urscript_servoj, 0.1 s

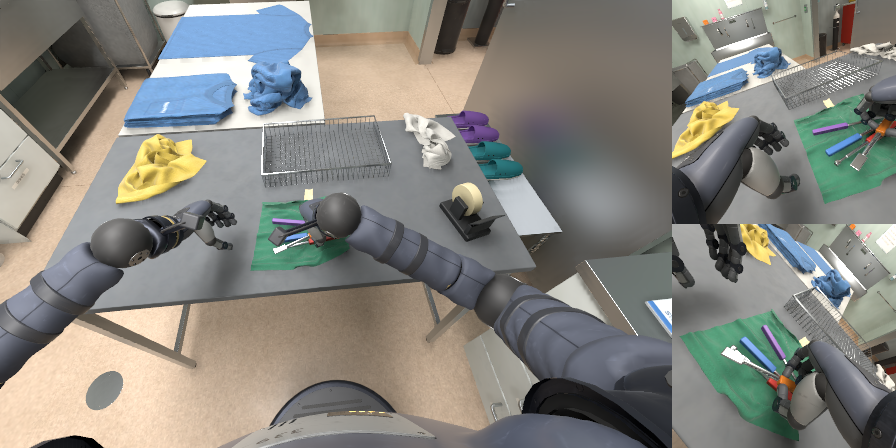R joints 35 16 -56 107 14 -84 43, 494 7 879, 0 0 -100, 95 31 0, 3, tips 18 33 106, 18 58 109, 6 45 63, -10 43 56, -22 42 51. L joints 16 54 -32 122 37 -55 56, 493 193 920, 8 -39 -92, -100 0 -9, 45, tips 15 -17 125, 21 -77 126, 4 -77 125, -13 -78 121, -27 -79 109. Torso joints 737. Base. Head -6 54. Camera 123 -7 1438, 58 -6 -81, -10 -99 0
servoj([0.6049, 0.2861, -0.9840, 1.8748, 0.2453, -1.4640, 0.7552]) # right
rq_move(246) # right
set_thumb([0.018, 0.033, 0.106]) # right
set_index([0.018, 0.058, 0.109]) # right
set_middle([0.006, 0.045, 0.063]) # right
set_ring([-0.010, 0.043, 0.056]) # right
set_little([-0.022, 0.042, 0.051]) # right
servoj([0.2877, 0.9508, -0.5646, 2.1344, 0.6464, -0.9526, 0.9855]) # left
rq_move(136) # left
set_thumb([0.015, -0.017, 0.125]) # left
set_index([0.021, -0.077, 0.126]) # left
set_middle([0.004, -0.077, 0.125]) # left
set_ring([-0.013, -0.078, 0.121]) # left
set_little([-0.027, -0.079, 0.109]) # left
set_torso([0.737])
set_base([0.000, 0.000, 0.0000])
set_head([-0.1016, 0.9478])

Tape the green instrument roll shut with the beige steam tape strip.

servoj([0.6115, 0.2281, -0.9736, 1.8163, 0.1728, -1.5136, 0.8371]) # right
rq_move(255) # right
set_thumb([0.018, 0.039, 0.104]) # right
set_index([0.019, 0.050, 0.104]) # right
set_middle([0.006, 0.044, 0.063]) # right
set_ring([-0.010, 0.042, 0.056]) # right
set_little([-0.021, 0.042, 0.051]) # right
servoj([0.2611, 0.9790, -0.5525, 2.1535, 0.6554, -0.9423, 0.9937]) # left
rq_move(138) # left
set_little([-0.027, -0.080, 0.109]) # left
set_base([0.000, 0.000, 0.0001])
set_head([-0.1046, 0.9470])
